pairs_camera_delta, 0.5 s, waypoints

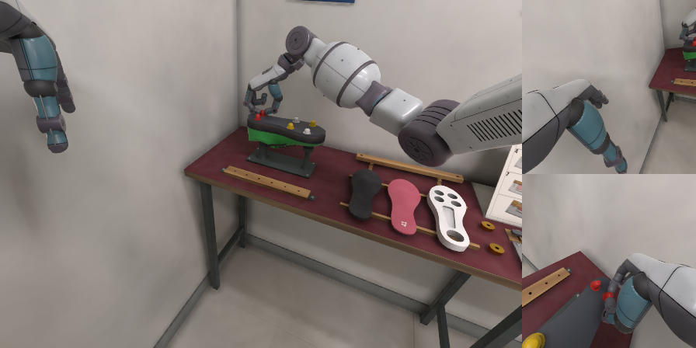R 4 -208 884, -2 82 57, -98 -12 14, 2, tips 24 41 133, 28 72 134, 9 55 84. L -298 -81 373, -4 82 58, 50 51 -69, 119, tips 21 13 152, 30 -130 154, 6 -130 154. Base. Camera 497, 4 -82 -58

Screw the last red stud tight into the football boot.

R: position x=+3 y=+3 z=-1 rotation rx=-1.4 ry=+49.1 rz=+34.8 grip=-2 thumb thumb_x=+2 thumb_y=+5 thumb_z=-3 index index_x=+0 index_y=-4 index_z=-2 middle middle_x=+0 middle_y=+1 middle_z=-4 | L: position x=-1 y=+0 z=+0 | base forward=+0 left=+0 turn_left=+0.0
